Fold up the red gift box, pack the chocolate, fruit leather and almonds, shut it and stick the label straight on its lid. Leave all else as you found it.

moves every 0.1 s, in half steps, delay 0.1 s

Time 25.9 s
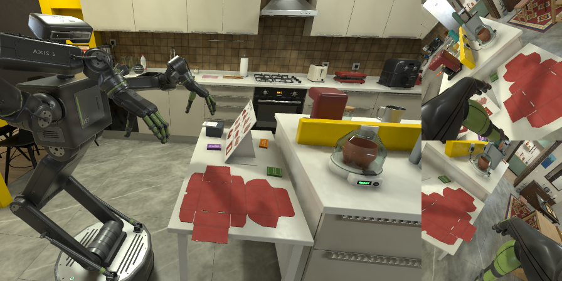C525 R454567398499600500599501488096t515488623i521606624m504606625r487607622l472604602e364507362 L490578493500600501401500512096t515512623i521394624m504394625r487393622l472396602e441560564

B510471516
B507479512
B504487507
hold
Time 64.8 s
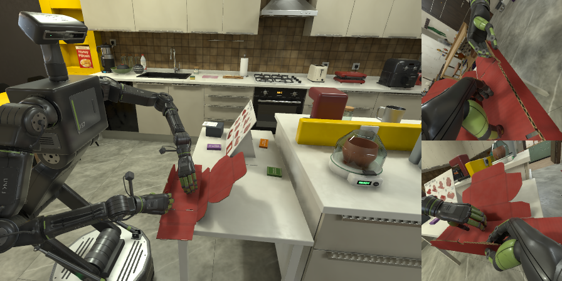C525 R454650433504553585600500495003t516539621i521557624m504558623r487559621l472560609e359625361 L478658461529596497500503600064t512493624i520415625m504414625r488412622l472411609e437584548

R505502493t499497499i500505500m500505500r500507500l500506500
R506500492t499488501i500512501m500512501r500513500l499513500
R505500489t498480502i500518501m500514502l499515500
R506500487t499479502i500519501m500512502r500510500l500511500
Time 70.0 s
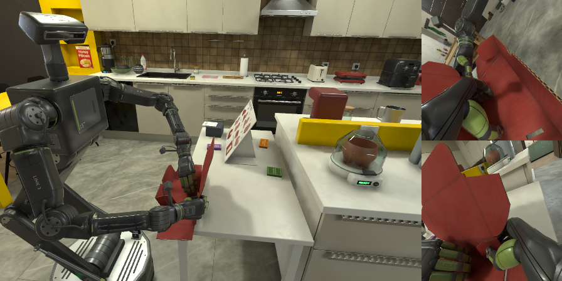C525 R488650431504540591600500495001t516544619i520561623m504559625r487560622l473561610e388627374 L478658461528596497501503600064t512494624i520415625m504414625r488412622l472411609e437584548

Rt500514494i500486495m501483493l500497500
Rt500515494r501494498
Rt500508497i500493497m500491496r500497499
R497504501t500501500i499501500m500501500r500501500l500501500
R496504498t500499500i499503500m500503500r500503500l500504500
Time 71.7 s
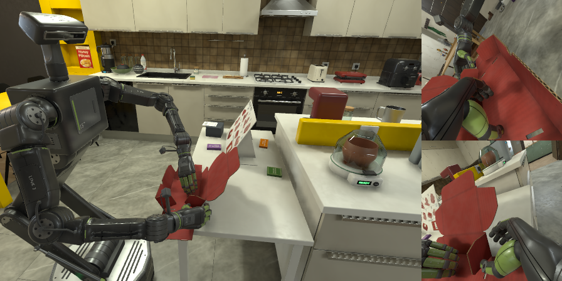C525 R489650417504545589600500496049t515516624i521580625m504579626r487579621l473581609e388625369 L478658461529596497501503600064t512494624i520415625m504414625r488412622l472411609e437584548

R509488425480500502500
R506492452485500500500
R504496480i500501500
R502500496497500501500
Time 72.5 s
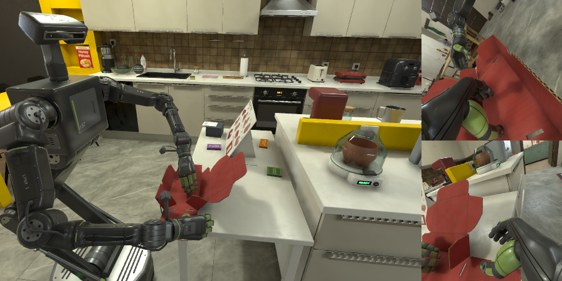C525 R490648403504556583600500495051t515514624i521580625m504580626r487580621l473582609e389619361 L478658461528596497501503600064t512494624i520415625m504414625r488412622l472411609e437584548

Rt500469496i500532493m500526496r500518499l499509498
Rt500458486i500539486m500536490r500532494l497525491
Rt500466483i500532484m500538484r500540486l497533482
Rt499481487i500518489r501528488l498529479
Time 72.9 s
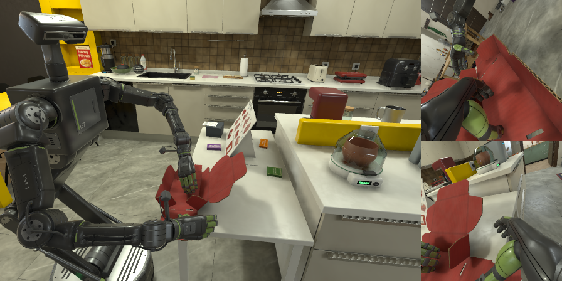C525 R490648403504556583600500495096t515476617i521617615m504611619r487606618l471601604e389619361 L478658461529596497501503600064t512494624i520415625m504414625r488412622l472411609e437584548

Rt500493493m500513492l500516486
Rr500508494l500507492
Rt500499498l500504496
R501504507501496498500t500499499
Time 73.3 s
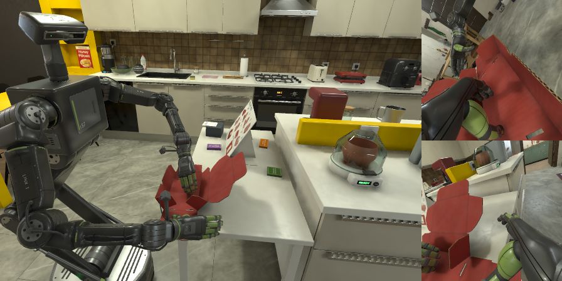C525 R490648403504556583600500495096t515464607i521629607m504630608r488629606l470623586e389619361 L478658461529596497501503600064t512494624i520415625m504414625r488412622l472411609e437584548

R496514518501488494500l500501499
R493524530499480488500
R491532540498474484500
R490530548500474485500
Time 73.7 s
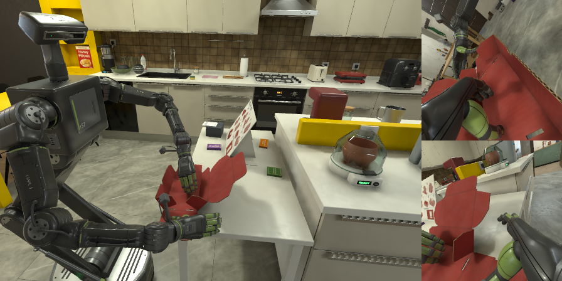C525 R488652408498556583600494506096t515464606i521629607m504630608r487631604l469625584e390621364 L478658461529596497501503600064t512494624i520415625m504414625r488412622l472411609e437584548

R491524551500478489500
R494516554499486493500
R499506558
R489502550
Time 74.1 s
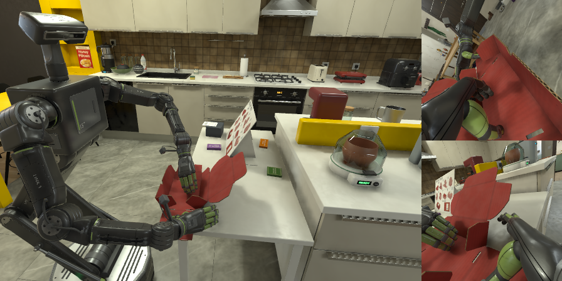C525 R486656421492557582597486520096t515464606i521629607m504630608r487631604l469625584e393624372 L478658461528596497501503600064t512494624i520415625m504414625r488412622l472411609e437584548

R475502533498500499500e471508492
R460502517496500498500
R452502510496500498500
R455504509496504498500
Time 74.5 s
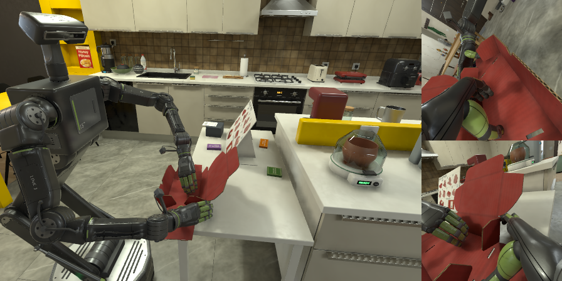C525 R479657425492558581597485520096t515464606i521630607m504631608r487631604l469625584e388625370 L478658461528596497501503600064t512494624i520415625m504414625r488412622l472411609e437584548

R460504511497510497500
R471504516499518497500i501499501
R482504521500524500500
R492500518505520502500i501497502
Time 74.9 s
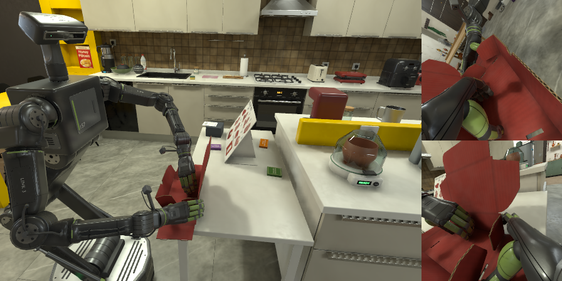C525 R472657428502559580598484509096t515464606i521632605m504631608r487631604l469625584e377627367 L478658461529596497501503600064t512494624i520415625m504414625r488412622l472411609e437584548

R497496512510510507500
R500492509515504511500t501505505i500497502m500495505r500495505l501497504
R501490507519502512500
R504488506522500514500m500495505r500495504l501497504
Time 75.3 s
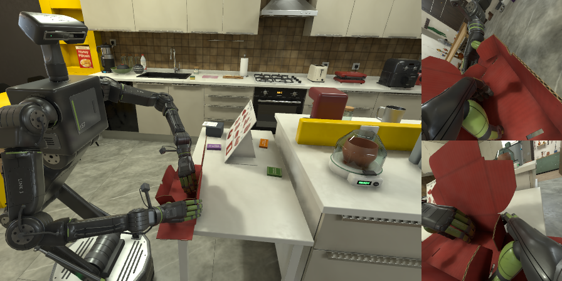C525 R471656429505553585599488501096t508465607i521631606m504628611r487628607l470623586e373628368 L478658461528596497501503600064t512494624i520416625m504414625r488412622l472411609e437584549

R506486507522500514500t508504504i500499501m500494504r500494504l501496505
R508488508525502513500m500494504r500494504l501495505
R508488508530502511500t509502502i500499501m500498500r500497502l501497503
R505490509533500510500t509505503i500497502m501498500r501500500l500500501
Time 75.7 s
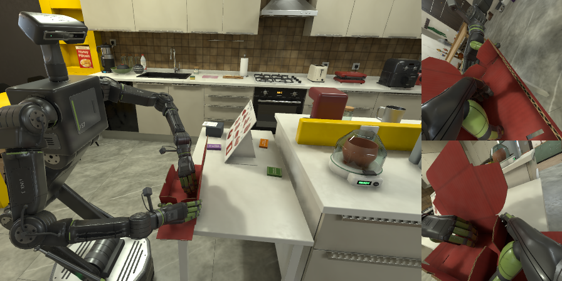C525 R471653429500536593600497501096t507466608i521630607m503624615r487623611l472618591e374630371 L478658461528596497501503600064t512494624i520416625m504414625r488412622l472411609e437584549

R505492509534498508500t507505504
R505498509527498508500t505505504
R502508510516500507500t504504503
R502518510508500506500t503503502
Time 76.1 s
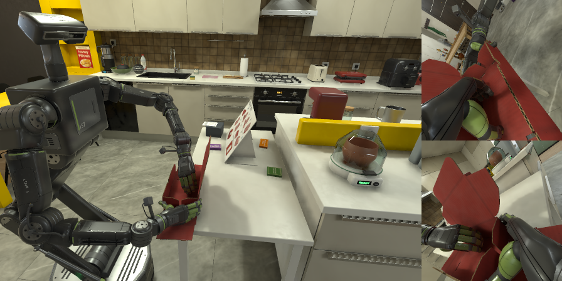C525 R472651429499520598600499502096t509468610i521627608m503624614r488624611l472619591e375632375 L478658461529596497501503600064t512494624i520416625m504414625r488412622l472411609e437584548

R501528512
R500534511t505503502l499499501
R500538511
R500538511
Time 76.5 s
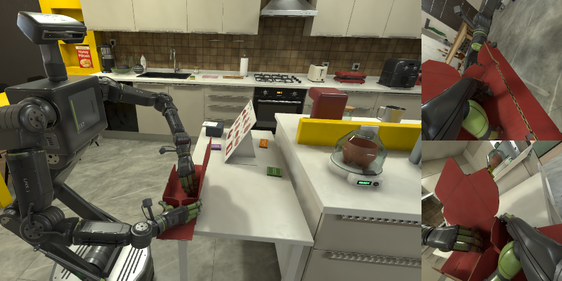C525 R472652429500521598600497501096t513467609i521627608m504624614r488624611l474618591e375632377 L478658461529596497501503600064t511493624i519415625m504414625r488412622l472411609e437584548

hold
Rt501504503r499499500
hold
hold
Rr500501500 L493502506
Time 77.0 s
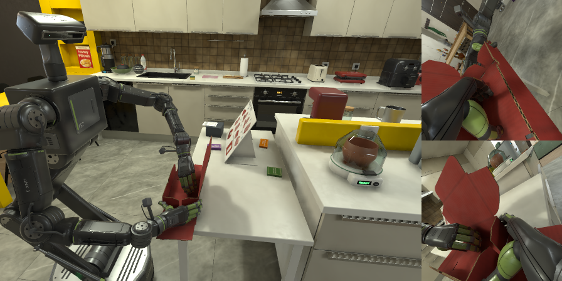C525 R472652429500523597600496501096t515466609i521628608m505624614r488623611l475617592e375632377 L478658461529596497500503600064t511493624i519415625m504414625r488412622l472411609e437584548

Rm499498501 L486470503507500505500t504497501i502504501m500503500r500505500l500504500
L485442500503494508500t502489500i501509500m500505500
Rr499499501 L485430504501488512500t502480498i500513499m500507499l500503500
L485434513499480517500t500499500i500499500m500501500
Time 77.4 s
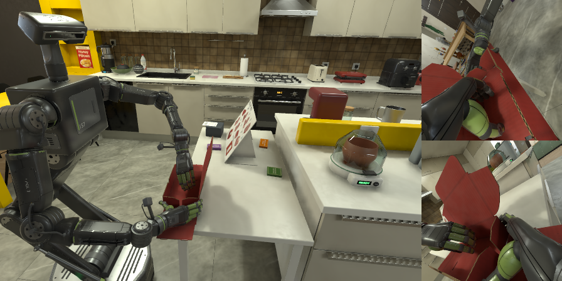C525 R472652429501523597600496500096t515466609i521628608m505624614r488624611l475617592e375632376 L475652461526597500499501600056t515489624i521419626m504416625r488416622l472414609e437581550

L491460511499484513500t499507500
Rr500498501 Lt499510501
hold
R504502500500500500500 L504502500
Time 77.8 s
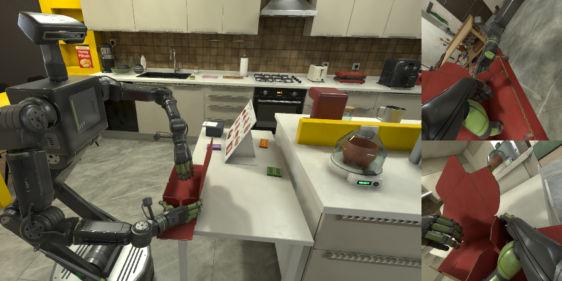C525 R472652429501523597600496500096t515466609i521628608m504624614r488623611l475617592e375632376 L472642463518598501489501599054t515488624i521418626m504418625r488417622l472415609e437577554

hold
Rt499505503i500498502m500497502l498500500
R499502502i500497502m501497501
Rm501496501
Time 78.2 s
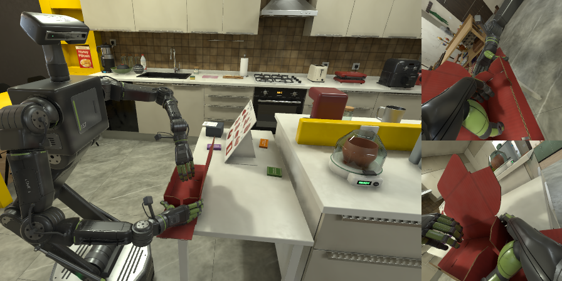C525 R473652429502525597600494500096t515469610i521627609m504623615r488622612l473616593e374632376 L473643463518598501489501599056t515489625i521418626m504417625r488417622l472415609e437577554

Rm500496501l499500500
R494512504508498508500t501503502r500499501 L495494502499496502500
R488526508517496516500t501504502i500499501 L491484507499492506500
R484532511518494519500t501504503i500498502m500496502 L487474514499484513500t501496500i500502500m500501500r500502500l500502500
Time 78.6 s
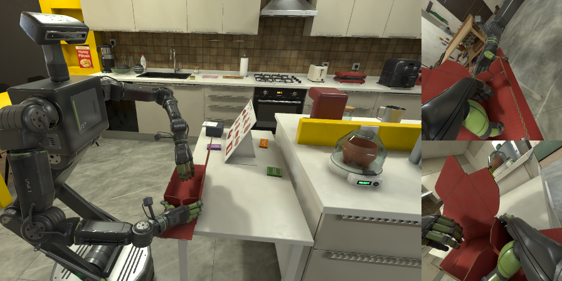C525 R473652429501523597600495500096t514469611i521626610m504622615r488622612l473616593e375632377 L472643463518598501488501599056t515489625i521418626m504417625r488417622l472415609e437577554

R484536512t501506504i500498502r500498501 L487470525496476518500t501491499i500504500m500502500
R484536512t501507505i500497502l498499501 L490474533493470521500t500496500i500502500m500501500
Rt501508505i500497502m500495502r500497501 L494482539491468520500t500502500m500501500
Ri500496502m500494502l498498502 L496488540491468520500i500499500
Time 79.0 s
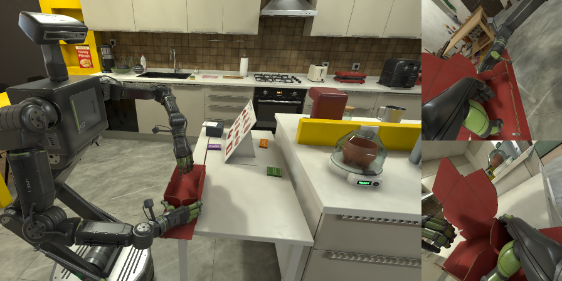C525 R473652429499521598600496502096t515472613i521624611m504622615r488622612l474617592e376632377 L469637468506600500472501596048t515483624i521421626m504419625r488419622l472417609e434575559

Rt500509505i500495503m500493503 L496488540491468520500
Rt500511505i500494503m500492503r500498501l498497503 L495488541491468520500
Rt500512506m500492504 L493488541491468520500
Rt500513506i500493504m500491504 L498492540489468519500t500499500i500501500m500501500r500501500l500501500
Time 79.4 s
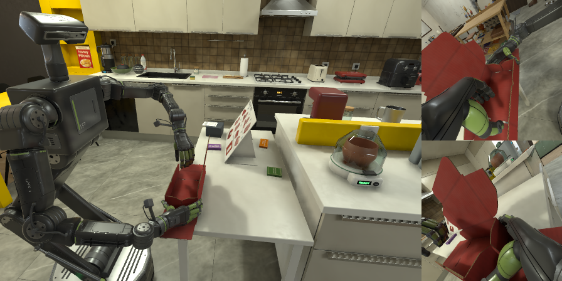C525 R473652429499521598600496502096t516474615i521623612m504622615r488622612l474617592e376632377 L467634476492599493449502586052t515487624i521420626m504419625r488419622l472417609e427574568

Rt500514506l498497503 L504496541488468517500
L510500542486468516500m500501500
L513504541483468514500e465498530
L515508541481468514500e466494529
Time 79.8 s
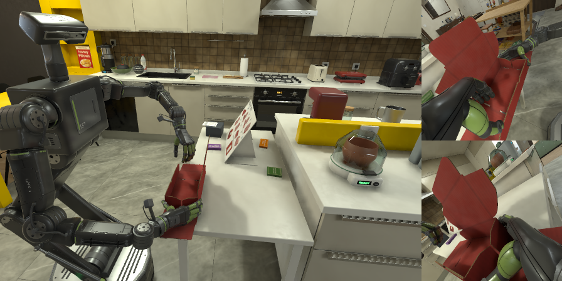C525 R473652429499521598600496502096t515474615i521623612m504622616r488622612l474617592e376632377 L467633485482596480430502571051t515486624i521421626m504420625r488420622l472418609e420574575

L515508541483470514500e467498525
L517506542484470512500
L515506541482468512500
L515506541481468514500
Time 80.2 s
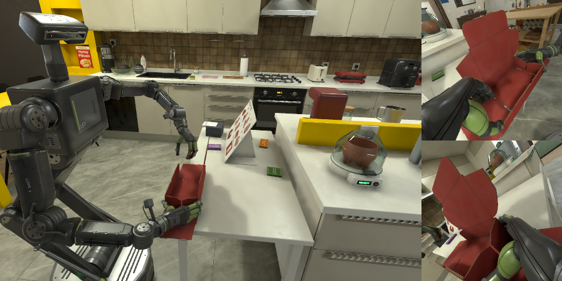C525 R473652429499521598600496502096t515474615i521623612m504622616r488622612l474617592e376632377 L470634494480590461413503550050t515486624i521421626m504420625r488420622l472418609e410574582

L517508542481468514500
L536514538482470512500
L568524530482472507500
L592530525481472505500
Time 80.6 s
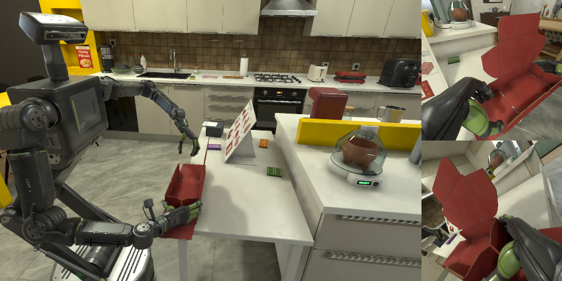C525 R473652429499521598600496502096t515474615i521623612m504622616r488622612l474617592e376632377 L474636502483582446405500531050t515486624i521421626m504420625r488420622l472418609e406574584

L599534524479472504500
L598532510483476504500
L596528485490482502500
L587524460497488501500e562524438
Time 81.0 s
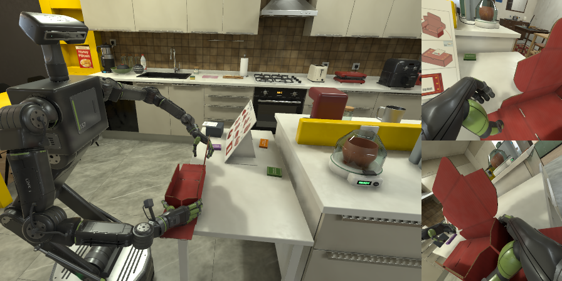C525 R473652429499521598600496502096t515474615i521623612m504622616r488622612l474617592e376632377 L494642506492573432401500512050t515486624i521421626m504420625r488420622l472418609e412584578

L573522447500492500500
L548516440503494499500
L512514433
L483510444492498499500
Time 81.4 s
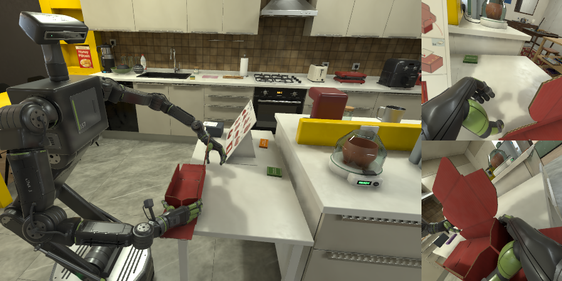C525 R473652429499521598600496502096t515474615i521623612m504622616r488622612l474617593e376632377 L510647494497572430400500504050t515486624i521421626m504420625r488420622l472418609e426588563

L464512471476500500500
R485534513 L458514497466500503500
L458512506462500503500
L457512503462500501500
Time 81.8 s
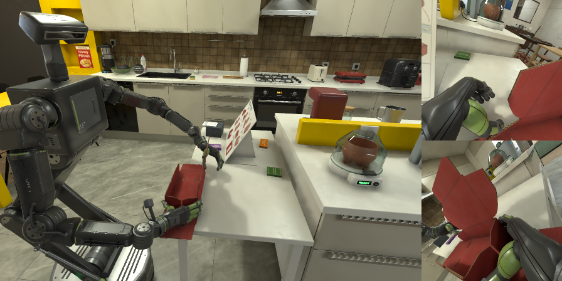C525 R473652429499521598600496502096t515474615i521623612m504622616r488622612l474617593e376632377 L502649489496558419400500504049t516484624i521421626m504420625r488420622l472418609e416601564

L453510497467500501500
L453506482478500501500t499503500
L457502464t499504500
L468500449t500497500i500505500m500505500r500505500l500506500
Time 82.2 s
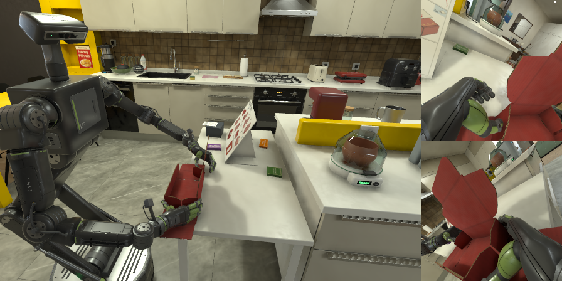C525 R473652429498521598600496502096t515474615i521622613m504622616r488621612l475617593e376632377 L493650486496541409400500504048t515484624i521421626m504420625r488420622l472418609e406611564

L483500440e514496493
L495500437t501496500i500506499m500505500r500505500l500506500e527496483
L502500444t501497500i500506499m500501500r500505500l500506500e528498480
L504500460t501497500i500505500m500499500r499500500l500506500
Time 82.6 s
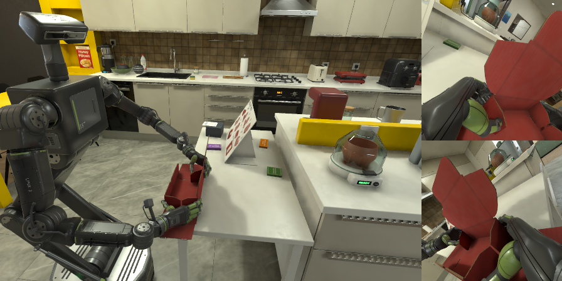C525 R473652429498521598600496502096t515474615i521622613m504622616r488621612l475617593e376632377 L489650474496541409400500504039t514480624i521427625m504425625r488425622l472425609e410610561

Lt501497500i500501500m500501500r500501500l500503500
Lt502484497i500506499m500505499r500503499
L503502499t503472492i500513497m500509498l501502500
Lt503472490i499516496m500508498r500504499l501503500
